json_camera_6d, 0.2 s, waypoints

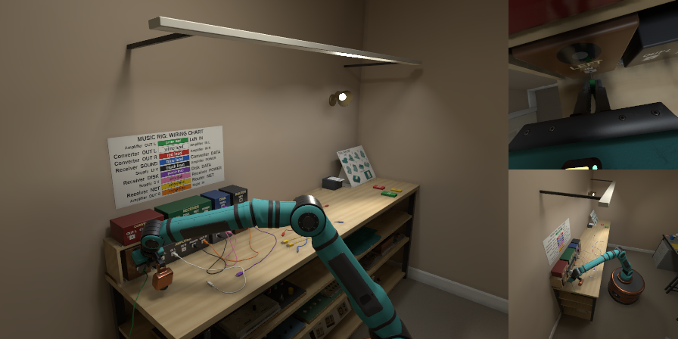R -446 397 1283, -38 73 57, 70 -18 70, 10. Camera 733, -1 -97 -24
{"arm": {"position": [-0.446, 0.397, 1.283], "rotation": [-0.610, -0.659, 0.440, 0.695, -0.180, 0.696], "gripper": 0.010}}

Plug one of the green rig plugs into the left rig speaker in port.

{"arm": {"position": [-0.453, 0.395, 1.289], "rotation": [-0.610, -0.660, 0.439, 0.696, -0.180, 0.696], "gripper": 0.000}}
